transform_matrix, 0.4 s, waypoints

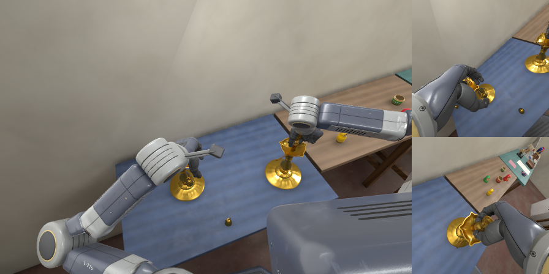R 474 -224 221, 2 16 -99, 42 -90 -14, 18, tips 15 30 124, 24 63 125, 7 65 125, -10 43 56, -22 42 51. L 414 119 303, -3 -18 -98, -99 17 0, 44, tips 15 -17 124, 23 -76 125, 7 -77 125, -10 -40 66, -21 -39 60. Base. Camera 67 128 842, 63 -7 -77, -21 -97 -8
right matrix: 0.909 0.417 0.022 0.474 0.408 -0.898 0.165 -0.224 0.088 -0.141 -0.986 0.221; gripper: 0.018; thumb: 0.015 0.030 0.124; index: 0.024 0.063 0.125; middle: 0.007 0.065 0.125; ring: -0.010 0.043 0.056; little: -0.022 0.042 0.051
left matrix: -0.168 -0.985 -0.031 0.414 -0.969 0.171 -0.176 0.119 0.179 0.001 -0.984 0.303; gripper: 0.044; thumb: 0.015 -0.017 0.124; index: 0.023 -0.076 0.125; middle: 0.007 -0.077 0.125; ring: -0.010 -0.040 0.066; little: -0.021 -0.039 0.060
base: 0.000 0.000 0.000

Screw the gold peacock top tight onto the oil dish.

right matrix: 0.994 -0.047 0.095 0.473 -0.059 -0.989 0.132 -0.224 0.088 -0.137 -0.987 0.221; gripper: 0.004; thumb: 0.019 0.058 0.113; index: 0.022 0.049 0.120; middle: 0.006 0.050 0.119
left matrix: -0.168 -0.985 -0.031 0.413 -0.969 0.171 -0.177 0.119 0.180 0.000 -0.984 0.303; ring: -0.010 -0.041 0.066
